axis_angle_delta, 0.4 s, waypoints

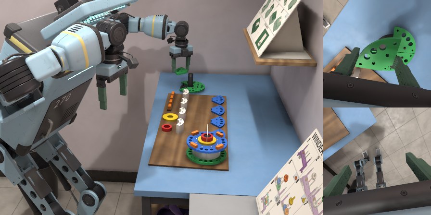R 410 -175 313, 0 0 -100, 0 -100 0, 110. L 283 699 109, 0 -1 -100, 61 79 0, 69. Base. Camera 1046 -1215 841, -38 83 -42, 91 41 0

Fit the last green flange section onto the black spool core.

right position: 0.0 0.0 0.0
left position: -0.5 1.0 -4.0; rotation: 0.03 0.01 1.00 3.6; gripper: 6.3
base: 0.0 0.0 0.0
